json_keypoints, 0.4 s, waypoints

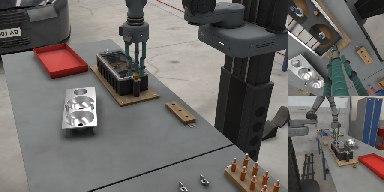R 470 -27 125, 1 0 -100, -100 -2 -1, 37. Base. Camera 946 1074 667, -37 -80 -48, -91 42 0
{"arm": {"points": [469.0, -27.1, 244.9, 498.4, -26.1, 125.1, 441.4, -27.3, 124.7]}, "base": [0.0, 0.0, 0.000]}

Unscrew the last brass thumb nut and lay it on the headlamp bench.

{"arm": {"points": [469.6, -27.4, 239.2, 490.2, -48.1, 119.3, 450.9, -6.6, 119.0]}, "base": [0.0, -0.1, 0.000]}
